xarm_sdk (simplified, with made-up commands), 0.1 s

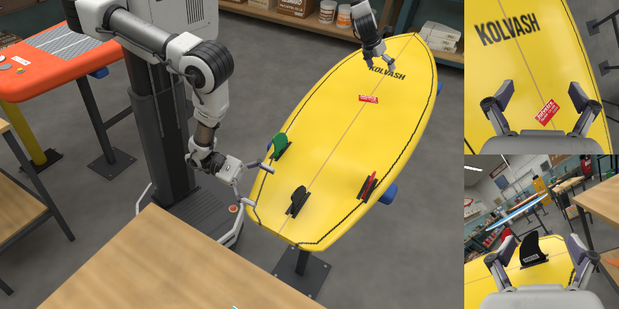R 585 -95 85, 97 26 -3, 22 -87 -45, 92. L 451 733 71, 33 42 -85, 94 -20 26, 96. Camera 975 -549 773, -55 48 -69, 67 74 -1
right.set_servo_cartesian([585.3, -94.6, 84.8, -94.1, -63.4, -71.4])
right.set_gripper_position(814)
left.set_servo_cartesian([451.4, 732.6, 70.9, 162.8, -27.4, 86.1])
left.set_gripper_position(847)

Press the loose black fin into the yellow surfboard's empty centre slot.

right.set_servo_cartesian([585.8, -97.4, 86.9, -93.5, -63.5, -72.0])
left.set_servo_cartesian([451.0, 732.5, 71.5, 162.7, -27.5, 86.2])
